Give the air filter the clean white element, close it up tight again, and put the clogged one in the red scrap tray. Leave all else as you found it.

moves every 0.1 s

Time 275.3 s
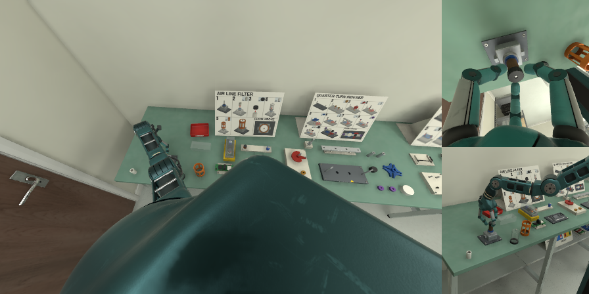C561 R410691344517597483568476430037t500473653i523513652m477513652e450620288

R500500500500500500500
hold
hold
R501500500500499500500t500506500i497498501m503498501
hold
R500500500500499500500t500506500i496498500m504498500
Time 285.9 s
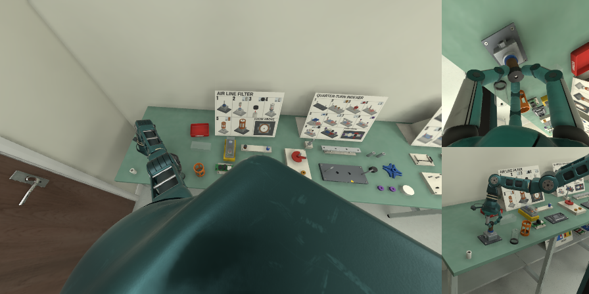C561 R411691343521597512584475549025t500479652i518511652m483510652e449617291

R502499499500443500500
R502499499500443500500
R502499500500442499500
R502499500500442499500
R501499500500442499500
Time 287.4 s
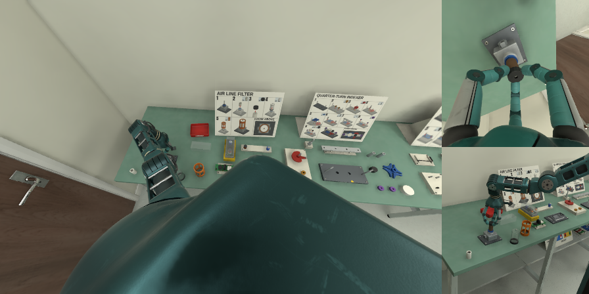C561 R411690344480597487418476449025t500479652i518511652m482510652e447616290

R498499500500442501500i485490492m516489491
R498499500500443501500i485490492m516489491
R498500499500442501500i485491492m516489491
R498499499500442501500i485490492m516489491
R498499499500446501500i485490492m516489491
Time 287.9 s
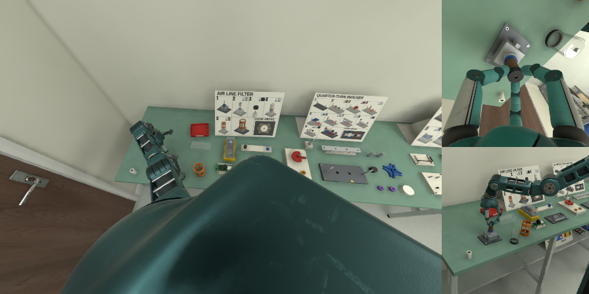C561 R411690344505597476514476404025t500479652i518510652m482510652e449620288

R499499499500466502500i485490492m516489491
R500499499500487502500i485490492m516489491
Rt500512495i488492493m513490493
Rt500513494i486491492m515489492
Rt500511496i489493494m512491494
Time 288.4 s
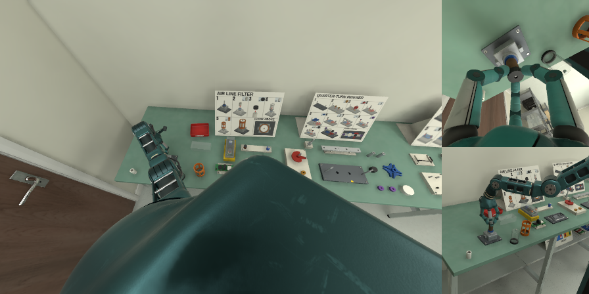C561 R411690344511597479543476413025t500479652i518510652m482510652e450621287

R500499500499501500500t500504499i496497498m504497498
Rt500499500i501500500m499500500
R500500500500502500500t500499500
R500500499500507500500t500498500i501501500m499501500
R501500499500526500500t500498500i502501500m499501500
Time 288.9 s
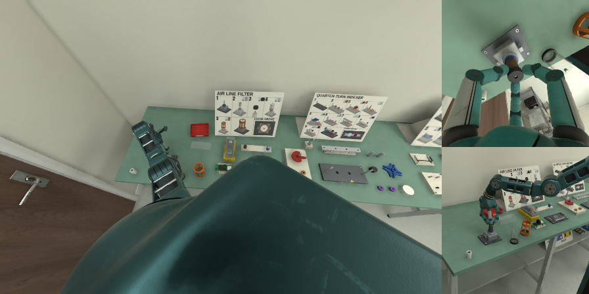C561 R411690344510597478538476411029t500477653i520511652m480511653e450621288

R502500499499545500500t500496499i504502499m496502499
R502500500500555500500t500496499i503502500
R501500500500558500500t500498500
R501500499500559500500
R501499499500558499500
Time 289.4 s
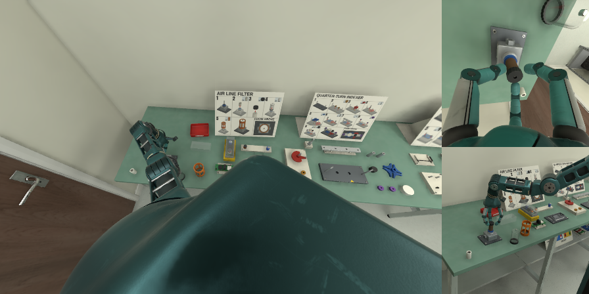C561 R411690344487597479450475417037t500472653i523513652m477513652e448619289

R501500499500557499500
R500500499500558500500
R500500499500558500500
R501499498500558500500
R500499498500558500500
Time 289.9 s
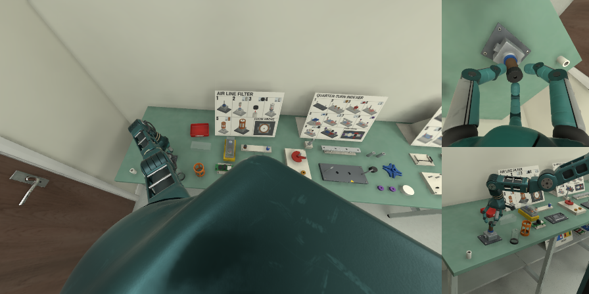C561 R411690344475597502403475503038t500473653i523513652m477514652e446614291

R500500498499557500500
R499500499499557500500
R499500500499558500500
R499499499500558500500
R499499500500558500500
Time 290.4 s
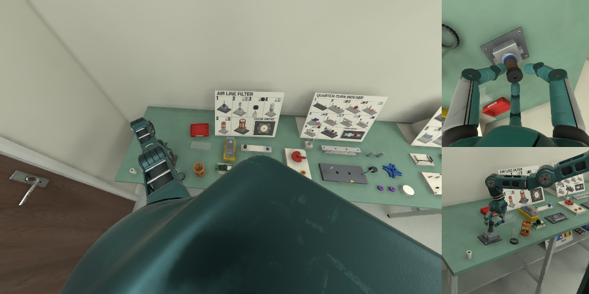C561 R411690343487597520447476581038t500473653i523513652m477514652e446611294

R499500499500558500500
R499499500500558500500
R499500500500557501500
R499501501500557501500
R500501502500558501500
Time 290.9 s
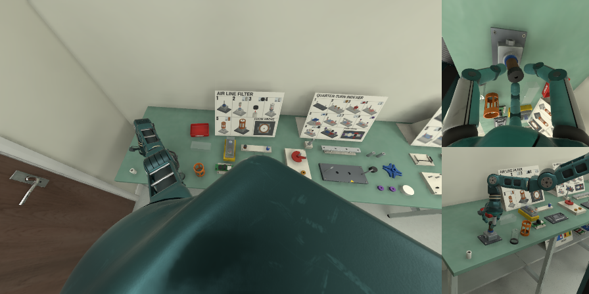C561 R411690343514597521553475581038t500473653i523513652m477514652e448615293

R500500502500558500500
R499500501500558500500
R499500501500558501500
R500501501500557501500
R500500502501557500500
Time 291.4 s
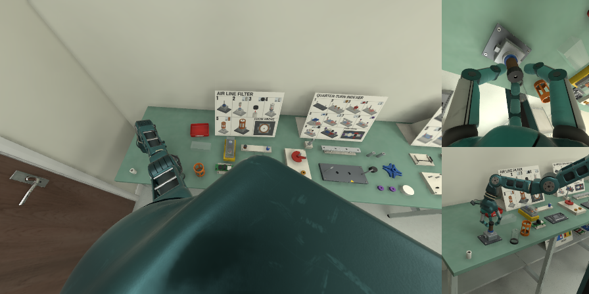C561 R411690344524597500597476503038t500473653i523513652m477514652e450619290

R500500501500557500500
R500500501500554500500
R500500501501535500500
R499500500501513500500
R500500499
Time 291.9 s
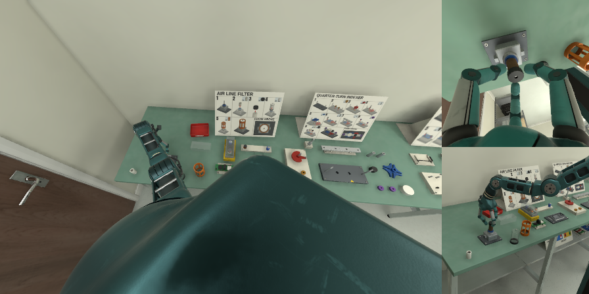C561 R410690344516597483567476430038t500473653i523513652m477514652e450620288

hold
Rt500504499i498499500m502499500
Rt500506499i496498500m504498500
R500500500500499500500t500505500
R500500500500498500500t500504500i496498500m504498500
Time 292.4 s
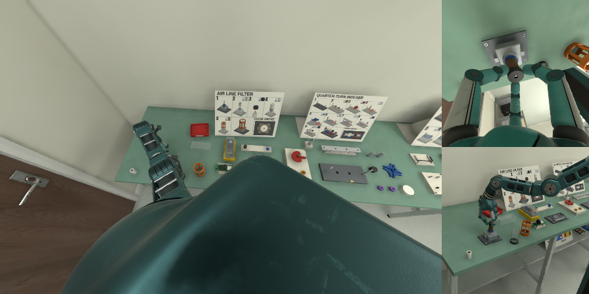C561 R411690344517597483568476431029t500477652i520512652m480512652e450621288

Rt500499500i496498500m504498500
R501500499500498500500i500500499m504498500
R500500499500493500500t500505498i495497497m505497498
R500500499500475500500t500511496i488493494m511494494
R500500499500455500500t500511496
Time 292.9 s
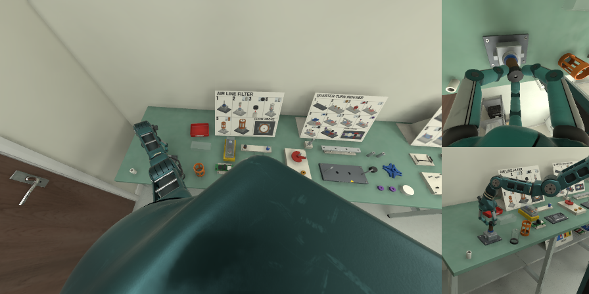C561 R411690344521597488584476451026t500478652i519511652m482510652e451621288

R500500498500444500500
R500499498500442500500t500511496i488493494m511494494
R500499498499442500500t500512495i486492493m513493493
R501499498499442500500t500513494i484491492m514492492
R501499498500442500500
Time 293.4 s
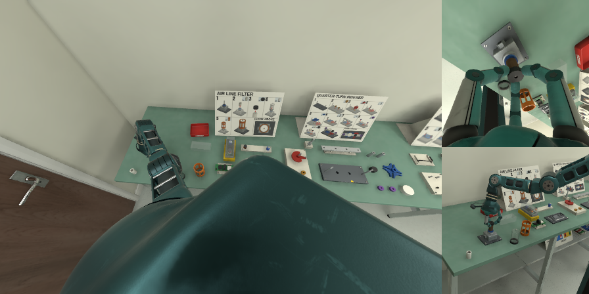C561 R411690343521597512584476549025t500479652i518511652m483510652e450618291

R501499499500442500500t500513495
R502499499500443499500
R502499499500443499500
R502499500500442499500
R502499500500442500500
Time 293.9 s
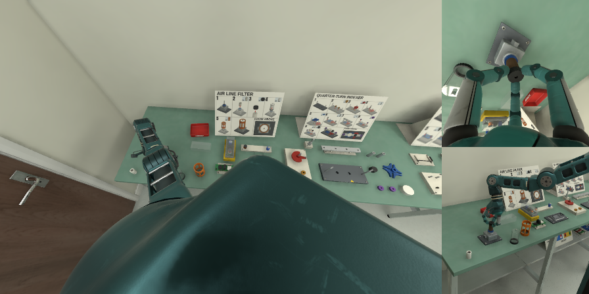C561 R411690343499597525498475597025t500479652i518511652m482510652e448613293

R501499500500442500500
R501499501500443499500
R501499501500443499500
R501499501500442500500
R500499501501442500500
